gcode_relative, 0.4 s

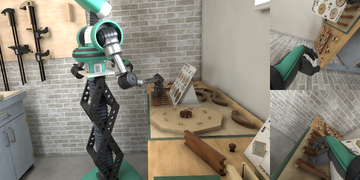R 443 -47 882, 11 18 -98, 47 86 21, 26, tips 15 26 124, 24 67 126, 6 67 125, -10 41 66, -21 39 60. L 397 360 1055, 48 32 -82, -80 55 -25, 26, tips 15 -26 124, 24 -67 126, 7 -68 125, -10 -41 66, -21 -39 59. Base. Camera -444 -1481 1344, 42 88 -23, 89 -45 -7

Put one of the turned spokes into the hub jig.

T1 G91 G1 X0.2 Y0.1 Z-1.4 A0.0 B0.0 C0.0 S16.9
T1 M100 (thumb) 0.0 4.9 0.0
T1 M100 (index) 0.0 -4.3 -0.2
T1 M100 (middle) 0.0 -4.6 0.4
